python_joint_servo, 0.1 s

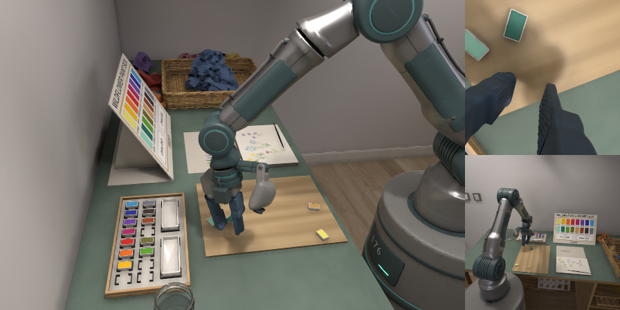R joints 9 39 101 8 52 -70, 541 -52 57, -18 14 -97, -80 55 22, 31. Torso joints 161. Base. Camera 680 553 671, -16 -82 -55, -98 17 4
arm.servo_j([0.154, 0.674, 1.757, 0.136, 0.911, -1.215])
arm.gripper.move(0.031)
torso.move(0.161)
base.move(0.000, 0.000, 0.000)

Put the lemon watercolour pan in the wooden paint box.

arm.servo_j([0.180, 0.577, 1.962, 0.200, 0.808, -1.135])
